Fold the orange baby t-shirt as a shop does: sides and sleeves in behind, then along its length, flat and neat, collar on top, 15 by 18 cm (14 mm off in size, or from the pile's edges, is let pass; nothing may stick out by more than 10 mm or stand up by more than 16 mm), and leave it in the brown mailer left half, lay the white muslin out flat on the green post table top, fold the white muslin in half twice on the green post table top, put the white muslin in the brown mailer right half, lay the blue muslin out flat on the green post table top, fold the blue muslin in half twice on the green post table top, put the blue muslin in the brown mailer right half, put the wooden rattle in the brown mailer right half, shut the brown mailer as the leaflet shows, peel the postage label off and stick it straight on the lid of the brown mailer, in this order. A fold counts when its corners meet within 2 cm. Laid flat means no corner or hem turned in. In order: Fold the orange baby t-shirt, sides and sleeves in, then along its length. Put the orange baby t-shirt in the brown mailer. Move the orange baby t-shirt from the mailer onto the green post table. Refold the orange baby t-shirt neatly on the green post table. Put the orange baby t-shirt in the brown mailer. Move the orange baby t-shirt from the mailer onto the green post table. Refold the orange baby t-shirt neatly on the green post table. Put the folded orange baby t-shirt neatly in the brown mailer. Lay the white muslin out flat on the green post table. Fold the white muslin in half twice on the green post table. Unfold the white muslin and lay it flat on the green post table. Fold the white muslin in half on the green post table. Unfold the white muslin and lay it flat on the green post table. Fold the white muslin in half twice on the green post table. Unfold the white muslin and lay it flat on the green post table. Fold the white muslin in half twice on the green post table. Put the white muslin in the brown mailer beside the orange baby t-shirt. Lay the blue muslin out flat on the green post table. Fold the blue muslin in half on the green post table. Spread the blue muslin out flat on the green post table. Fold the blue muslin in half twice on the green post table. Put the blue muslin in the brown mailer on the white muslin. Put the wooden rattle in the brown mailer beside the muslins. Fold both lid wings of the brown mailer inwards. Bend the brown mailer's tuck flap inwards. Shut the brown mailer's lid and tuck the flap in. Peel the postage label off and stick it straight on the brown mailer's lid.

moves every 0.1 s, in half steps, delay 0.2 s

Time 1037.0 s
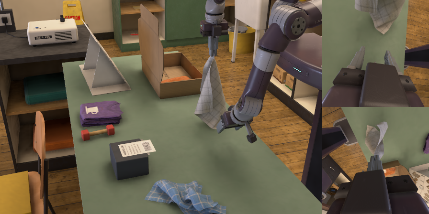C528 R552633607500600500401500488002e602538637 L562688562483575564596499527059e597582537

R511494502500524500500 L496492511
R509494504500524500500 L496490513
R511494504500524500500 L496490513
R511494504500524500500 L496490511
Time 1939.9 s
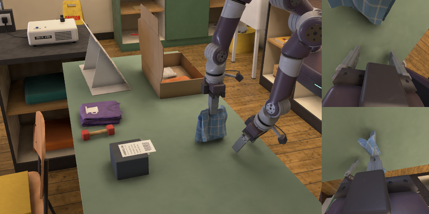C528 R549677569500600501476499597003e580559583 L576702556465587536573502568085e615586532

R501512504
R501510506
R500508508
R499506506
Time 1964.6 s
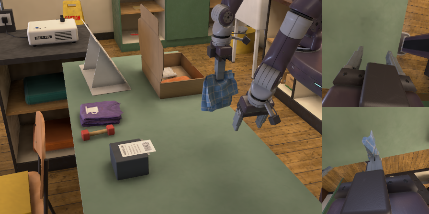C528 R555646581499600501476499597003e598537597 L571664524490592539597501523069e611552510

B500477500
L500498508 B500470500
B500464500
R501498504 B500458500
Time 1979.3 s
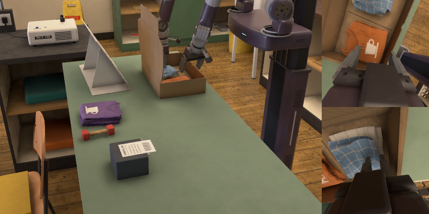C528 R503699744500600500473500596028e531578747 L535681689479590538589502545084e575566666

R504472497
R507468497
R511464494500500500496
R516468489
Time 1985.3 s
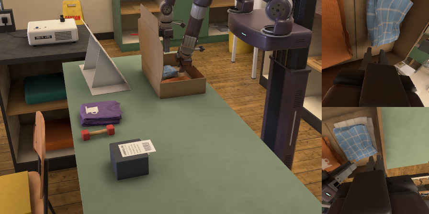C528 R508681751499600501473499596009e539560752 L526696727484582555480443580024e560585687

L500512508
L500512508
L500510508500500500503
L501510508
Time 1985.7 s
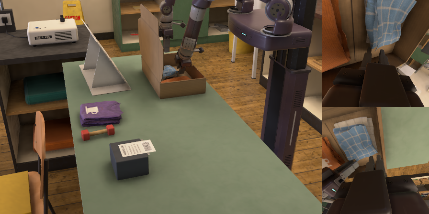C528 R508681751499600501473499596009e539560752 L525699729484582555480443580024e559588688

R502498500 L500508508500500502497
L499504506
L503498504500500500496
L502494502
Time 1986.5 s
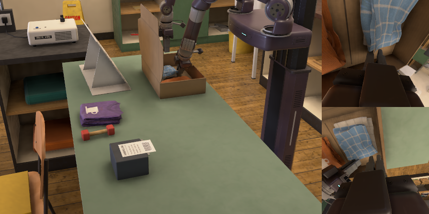C528 R508681751499600501473499596009e539560752 L525701732485583554480444580013e559590690

L503496504
L502496502
L502496502502500500490
L500496502
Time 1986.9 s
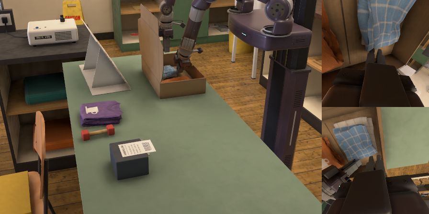C528 R508681751499600501473499596009e539560752 L525700733485583554480444580010e560589691

L500496502
hold
hold
hold
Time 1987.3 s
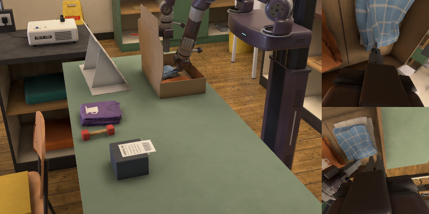C528 R508681751499600501473499596009e539560752 L524700734485582555480443580002e559589691

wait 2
L502496498
L504492497
L503490495
L503490495
L503488495
L503490495500502502500
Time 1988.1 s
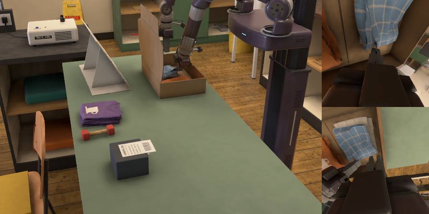C528 R508681751499600501473499596009e539560752 L525698733485582555480443580002e560588691

L500492492500506500500
L500494490500508500500
L500496488500508500500
L497496486500508500500
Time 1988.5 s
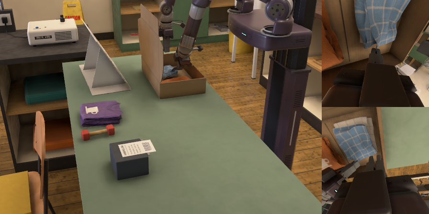C528 R508681751499600501473499596009e539560752 L524697732486582555482443580002e559586689

L497496486500508500500
L498498488500508500500
L498500488500508500500
L498498488500508500500
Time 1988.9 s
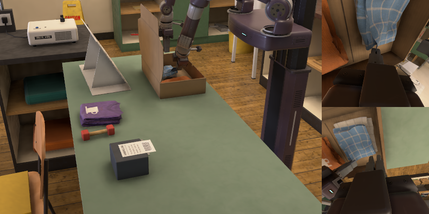C528 R508681751499600501473499596009e539560752 L523696729490582556487443581002e557587687

L498496490500508500500
L500498490500506500500
L500498492500504502500
L501498494500504502500
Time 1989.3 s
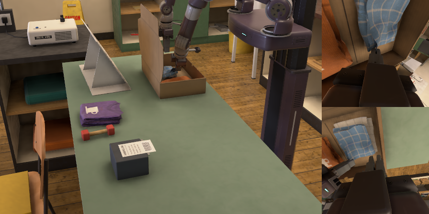C528 R508681751499600501473499596009e539560752 L522696727493582556492443582002e556587685

L501498496
hold
hold
L502496502500500500510
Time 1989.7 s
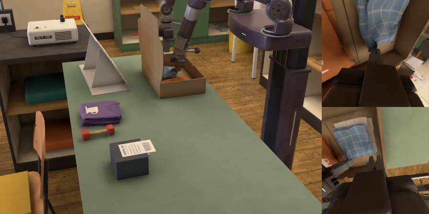C528 R508681751499600501473499596009e539560752 L522696726494582556494443582002e556587684

L502496502500500500508
L502496502
L503496504500500500505
L501496504
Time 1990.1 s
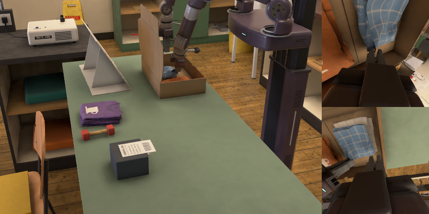C528 R508681751499600501473499596009e539560752 L522696726494582556494443582009e556587685

L502496502
L503494495
L504494489
L505496483
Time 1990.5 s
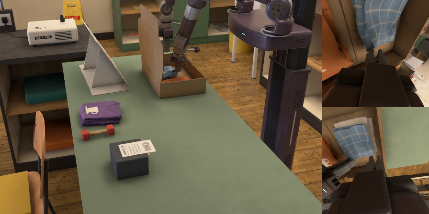C528 R508681751499600501473499596009e539560752 L522695727494582556494443582014e556586685

L506494480
L508492478
L508492476
L508492476
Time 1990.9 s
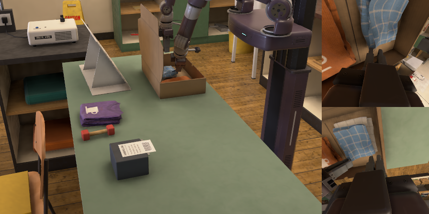C528 R508681751499600501473499596009e539560752 L523694724494582556494443582014e556585682

L508490476
L505486475
L506486477
L506486478
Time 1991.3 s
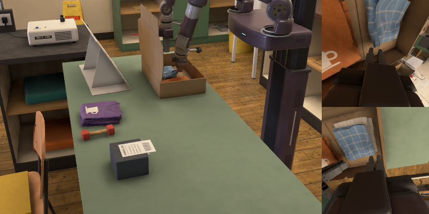C528 R508681751499600501473499596009e539560752 L524693718494582556494443582014e556582679

L508484478500500500503
L506482478
L505482481500500500503
L505480485
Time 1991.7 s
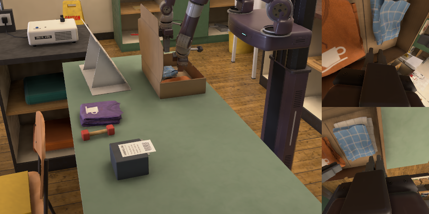C528 R508681751499600501473499596009e539560752 L525689713494582556494443582017e557579675

L506478487500500500504
L504478487
L503476485500500500504
L504478487
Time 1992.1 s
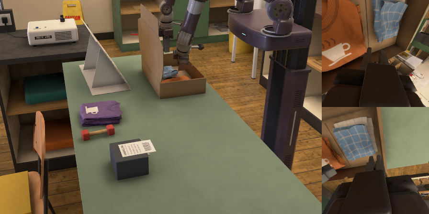C528 R508681751499600501473499596009e539560752 L525685710494582556494443582024e558574673

L504480489
L502484491
L503488493
hold
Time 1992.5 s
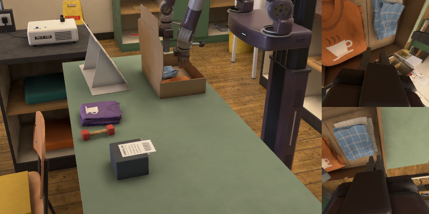C528 R508681751499600501473499596009e539560752 L526681707493582556494443582028e559571671

hold
L502498500
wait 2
L503504507500498500500
L503512518500496500500
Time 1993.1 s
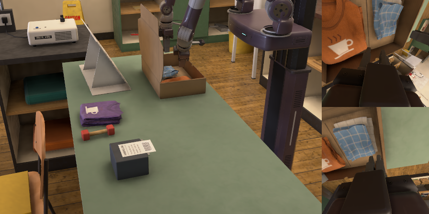C528 R508681751499600501473499596009e539560752 L526680707494582556494443582028e559570671

L506524533500492500500
L509532547500490500497
L506538554500488502500
L504544556500486502500
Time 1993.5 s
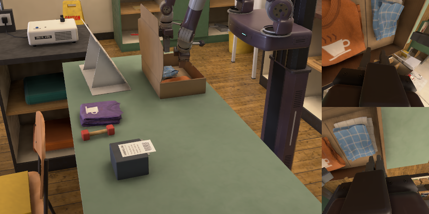C528 R508681751499600501473499596009e539560752 L526684713492582556490443582028e559574676

L499548551500488500500
L498546541
L497536527500498502500
L499522514500498502500
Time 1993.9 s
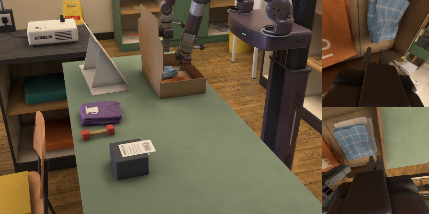C528 R508681751499600501473499596009e539560752 L526694725488583555483444581025e559585685

L501510506
hold
hold
L500496500500500502496
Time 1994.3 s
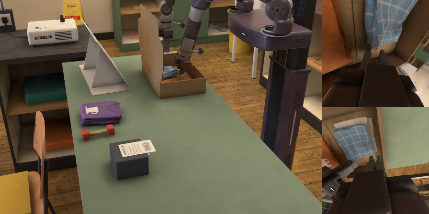C528 R508681751499600501473499596009e539560752 L526699728487582555482443581025e559588687

L498494502500500502492
L499494504500500500500
L501496504500500500496
L502496502
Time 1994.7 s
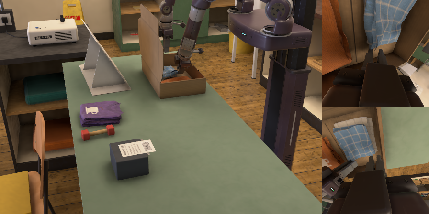C528 R508681751499600501473499596009e539560752 L525698728486582555483443580017e559588687

L502496502500500500496
L502496502
L500496502
L500494502
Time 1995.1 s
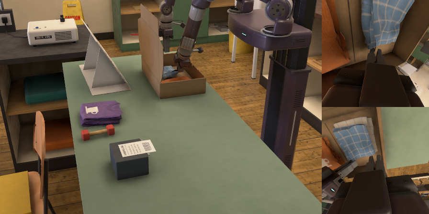C528 R508681751499600501473499596009e539560752 L525698729486582555482443581009e559587688

L503496504500500500491
L503496504
L500496502
hold
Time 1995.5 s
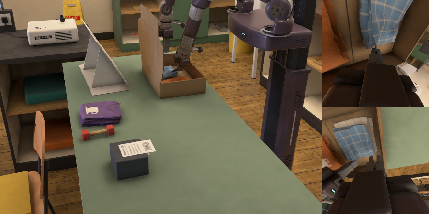C528 R508681751499600501473499596009e539560752 L525697730486583555482444581001e559587688

hold
L504494497
L504492497
L502490498
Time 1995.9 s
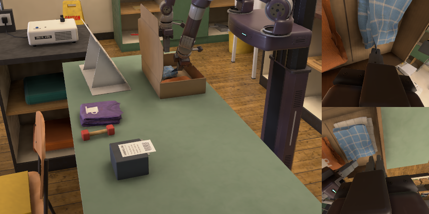C528 R508681751499600501473499596009e539560752 L525697730486583555482444581001e559586688

L503490495
L503490493500502500500
L500492492500504500500
L498494490500506500500
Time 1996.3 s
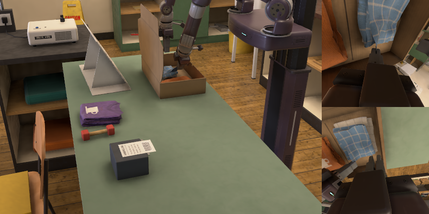C528 R508681751499600501473499596009e539560752 L525695730487583555483444581001e560585688

L496496491500506500500
L496498489502506500500
L496498489502508500500
L496498491500506500500
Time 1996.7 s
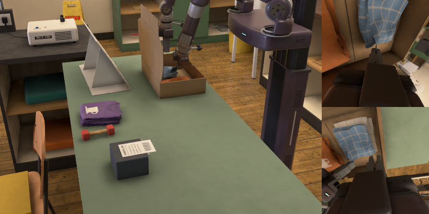C528 R508681751499600501473499596009e539560752 L524694727489582556486443581001e558585686

L497498493500506500500
L499498492
L501498494500502500500
hold
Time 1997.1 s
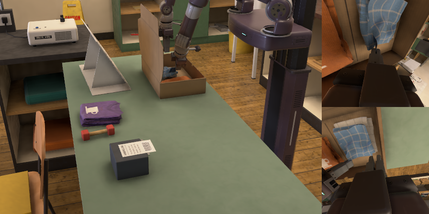C528 R508681751499600501473499596009e539560752 L522694726492582556490443582001e557585684

hold
L500498502500500502510
L501498504500500502509
L503498504
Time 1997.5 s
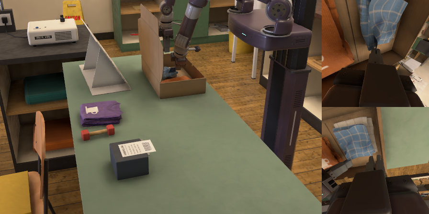C528 R508681751499600501473499596009e539560752 L522694726492582556491443582012e557585684

L503498504500502500504
L501498504
hold
L503496495
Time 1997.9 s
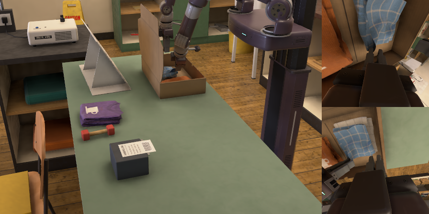C528 R508681751499600501473499596009e539560752 L522694727492582556491443582014e557586685

L504494489
L505494485
L507494482
L508494478
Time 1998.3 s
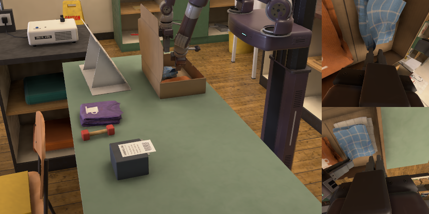C528 R508681751499600501473499596009e539560752 L522694725492582556491443582014e557585684

L508492476
L508492476
L506490478
L506488477
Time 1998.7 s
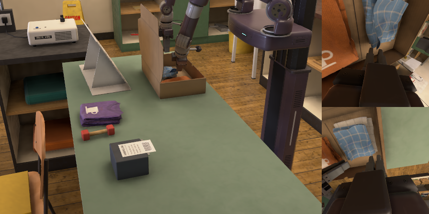C528 R508681751499600501473499596009e539560752 L523692720492582556491443582014e557583680

L508488476
L508486478
Re502502500 L506486478e493484487
L505484481
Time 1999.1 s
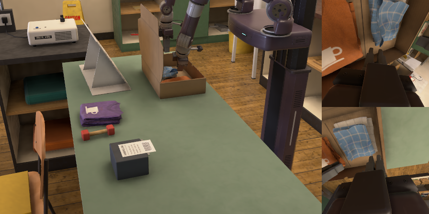C528 R508681751499600501473499596009e539560752 L524690715492582556491443582014e557580677

L507484482500500500506
L507482484
L505480485500500500505
L504478487
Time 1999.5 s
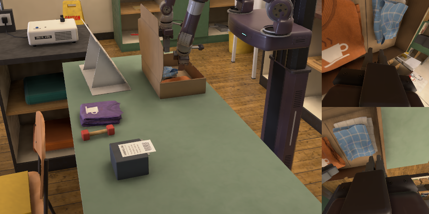C528 R508681751499600501473499596009e540561752 L525687712492582556491443582020e557576674

L502476487500500500504
L504480487
L504482489
L505484493
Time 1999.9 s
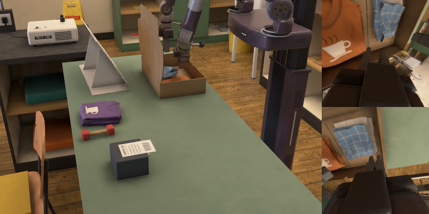C528 R508681751499600501473499596009e540561752 L526682709492582556491443582028e558572672

L505488495
L503492495
L502496498500500500503
hold
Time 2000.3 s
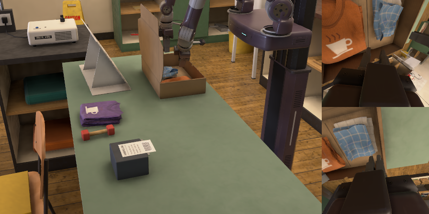C528 R508681751499600501473499596009e540561752 L526680707492582556491443582028e559570671

hold
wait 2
R503492495500500500504 L506494489496498501500
R502484491500500500509 L510488478492498500503
R504478487 L514482467487498498500
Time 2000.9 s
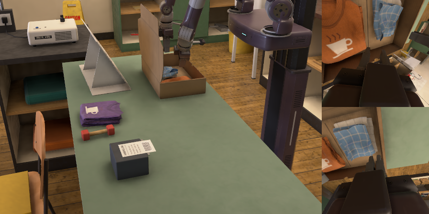C528 R508681751499600501473499596009e540560752 L526680707492583556491444582031e560569671

R503474485500502500507 L517476458486496499505
R503470483 L519472450484494499500
R505468481500502500507 L518472446479496498504
R504470479 L516472444477496498500
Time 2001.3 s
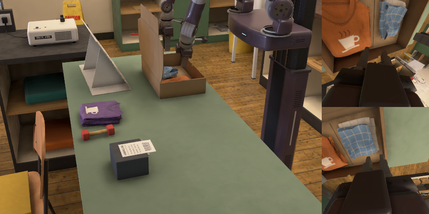C528 R508676748499600501474499597025e542556750 L529675699491588547488452587038e563561669

R504472479500500500507 L516474444477496496504
R506474478 L516476444475496495500
R506476478500502498507 L512478445472496493504
R504476479 L512478445472496491500
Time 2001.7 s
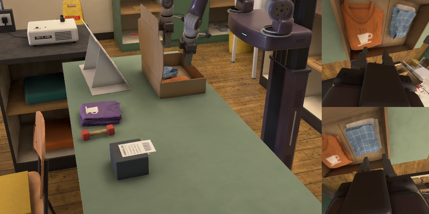C528 R509669743499600501475499597039e546552747 L532669687491594532484467593046e568552666

R504478479500502500505 L512478445472496493503
R506480480 L511480449474496493500
R506482480498500500504 L510480453477496494500
R503484485 L509484462481498495500
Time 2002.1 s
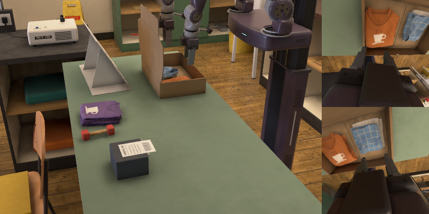C528 R510665739499600501476499597051e549549745 L534665675495599513480487597053e570547666

R502488489500500500500 L507488472485498497500
R503494493 L503492485489498498500
L503496493496500499503
hold
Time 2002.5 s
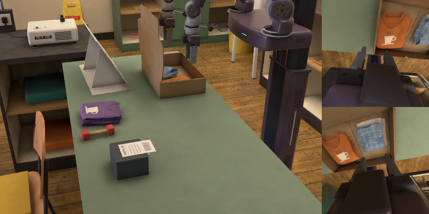C528 R510662736499600500476499597055e550548743 L535662668498600500478499597053e572545666

L502500500
hold
hold
hold
B500502500
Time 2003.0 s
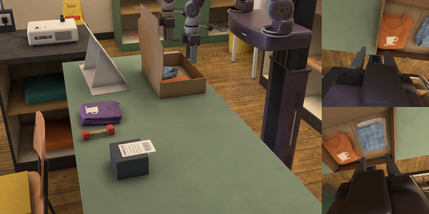C528 R510662736499600500476499597055e550548743 L535662667499600499478501598056e572545666

B500508500
B501516500
B501525500
B501533500
